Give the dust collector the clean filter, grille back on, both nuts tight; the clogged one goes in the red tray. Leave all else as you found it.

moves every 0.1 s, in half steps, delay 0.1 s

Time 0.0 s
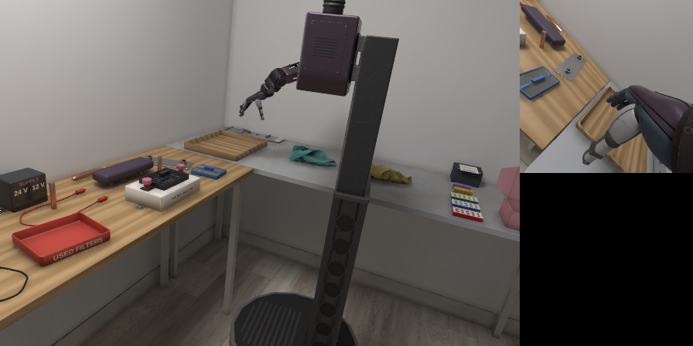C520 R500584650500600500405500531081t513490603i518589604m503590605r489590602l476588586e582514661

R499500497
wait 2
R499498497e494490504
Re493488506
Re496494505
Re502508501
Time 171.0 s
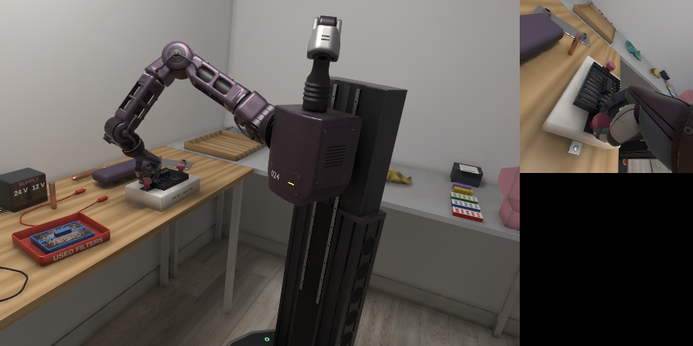C520 R421619524501600500584500554022t513522604i520556605m505556605r492535547l482535543e443526527

R500500500500614500500t505533485r499501499
R500500500499614502500t504532486
R502500501501614503500t504531487
R503500499502614501500t503529488i498486496m500485494
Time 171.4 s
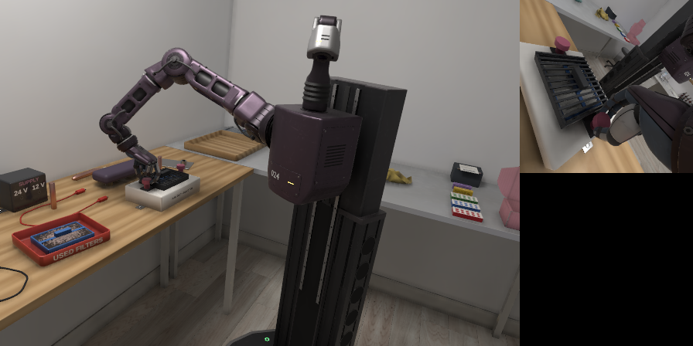C520 R421619524500600500597500475022t513522604i520556605m505556605r491536547l482535543e444530535

R501500498500614500500t504528489i498487496m500486494e528502554
R500500500500612500500t504526490i498489496m500487494
R501500498500612500500t504523492i499490497m500488495
R501500498500612500500t505522492
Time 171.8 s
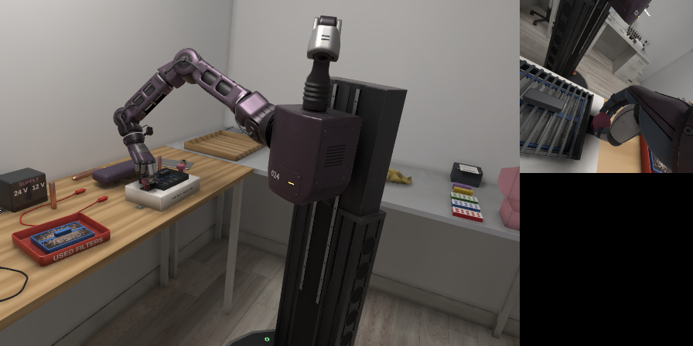C520 R421619524500600500548500412022t509522604i521556605m506557605r491536547l482535543e452529546

R501500498500604500500
R501500498500582500500t509521493i498491497
R501500498500554500500
R503500499502526501500t513521493
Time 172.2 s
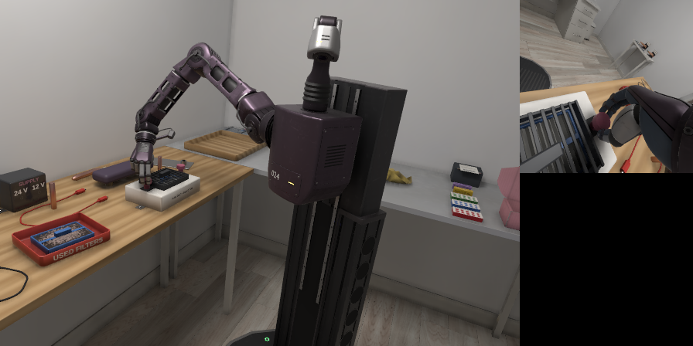C520 R421619524500600499501499400020t505523603i521556604m506556605r491536547l482535543e459524552

hold
Rt515522493i497490497
Rt516523492i497489497
Rt513519494i497491497m499491496
Rt505507499i499496499m500496499
R505498498t500499500i501501500m500501500
Rt500497500i501503500m500503500
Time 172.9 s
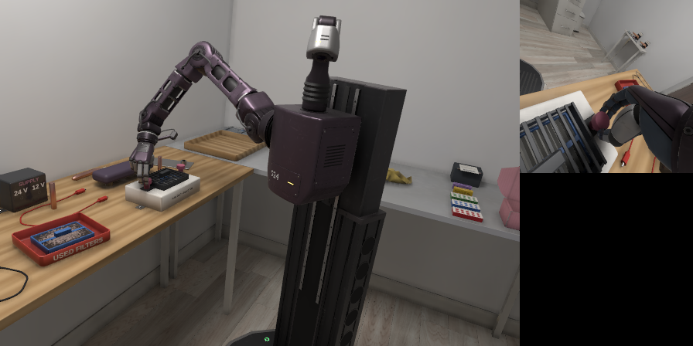C520 R420619524500600500497500400021t506523603i520557605m506555605r491536547l482535543e460523552

R504498500t501495500i501505500m500505500
Rt504490500i500509500m500510500r500500501l500499502
Rt505492501i499505501r500498505l500499504
Rt505495501m500505500r500499504l501498504
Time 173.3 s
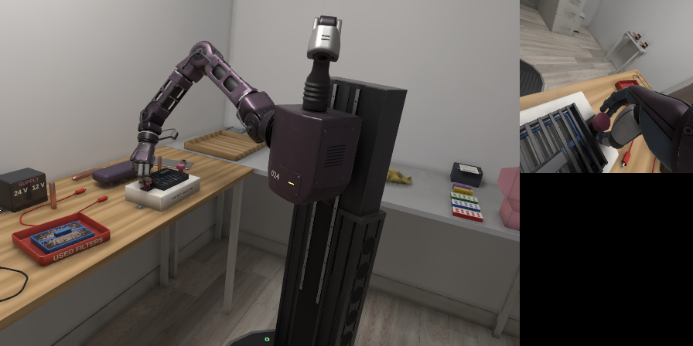C520 R421619524500600500497500400036t508515604i521564605m506563605r491536548l482534544e460523552

Ri499500500m500501500r500499506l500500502
Rt502500500l501499502
Rt501501500r500499503l501499502
Ri500501500
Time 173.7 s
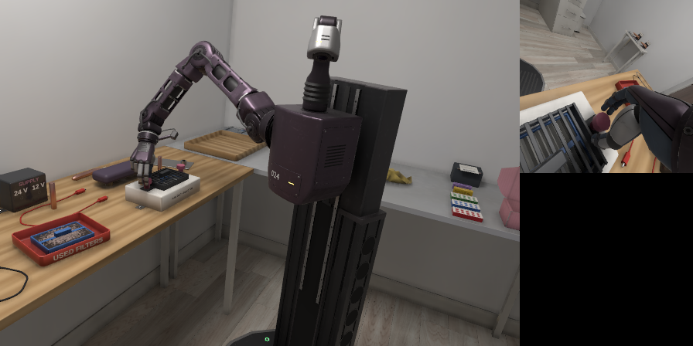C520 R421619524500600500497500400040t512513604i520565605m506566605r491534554l482532548e460523552

Rr500500501l500500501
hold
R501486498t501490500i500510500m500510500l500501501
R501462498
R505438498t500492500
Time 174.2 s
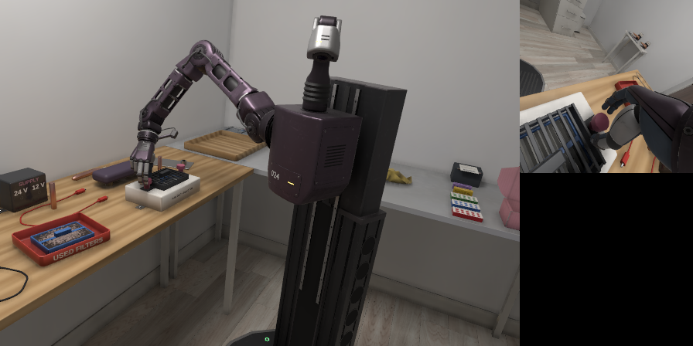C520 R421615524500600500497500400054t513506605i520573605m506573605r491534555l482533550e461521551

R511420494
R519416490
R530418484
R538428481e554452494
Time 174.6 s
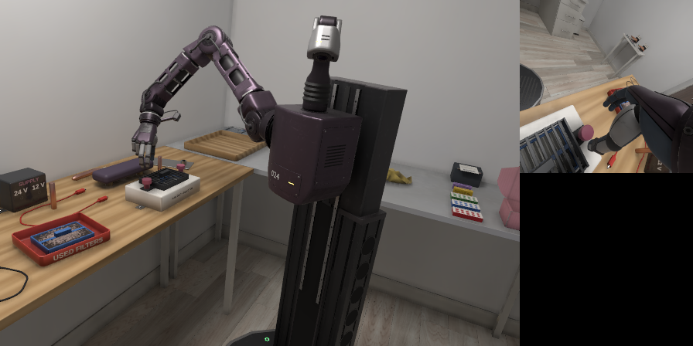C520 R424599523500600500497500400060t512503604i520575605m506576605r491534555l482533550e469509547

R537440483e554468505
R529456488e542482508
hold
R504494495
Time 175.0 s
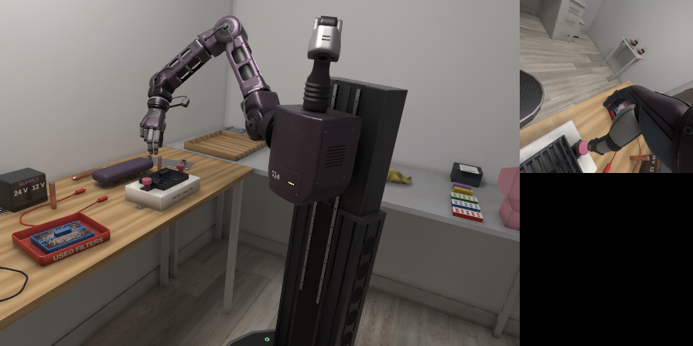C520 R430589520500600500498500400060t512503604i520575605m506576605r491534555l482533550e478503548

hold
hold
R501500498
hold
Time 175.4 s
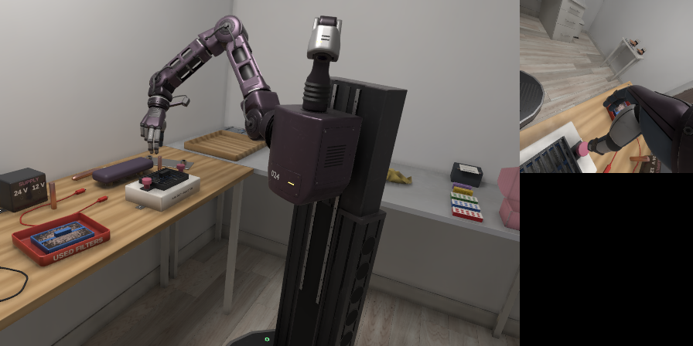C520 R430589520500600500498500400060t512503604i520575605m506576605r491534555l482533550e478503548

hold
hold
hold
hold
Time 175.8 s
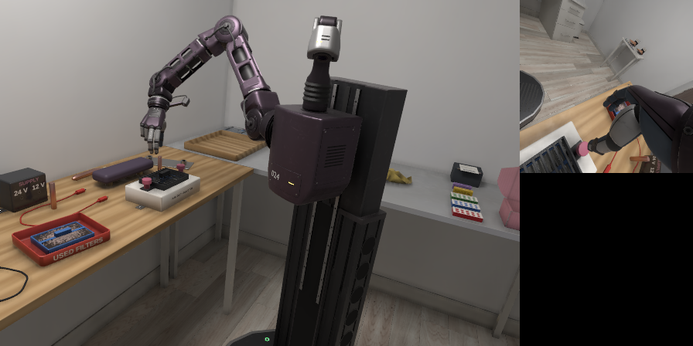C520 R430590520500600500498500400060t512503604i520575605m506576605r491534555l482533550e478504548

hold
hold
hold
hold
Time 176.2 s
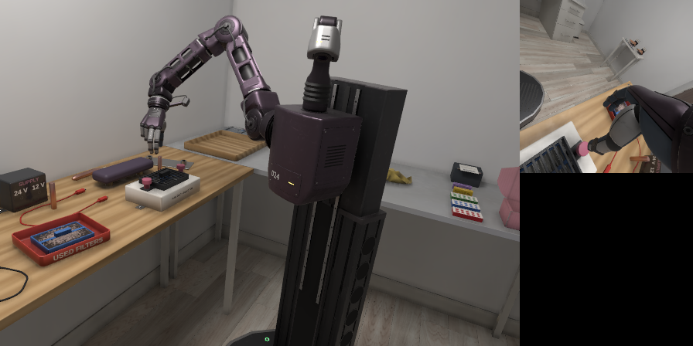C520 R430590520500600500498500400060t512503604i520575605m506576605r491534555l482533550e478504548

done
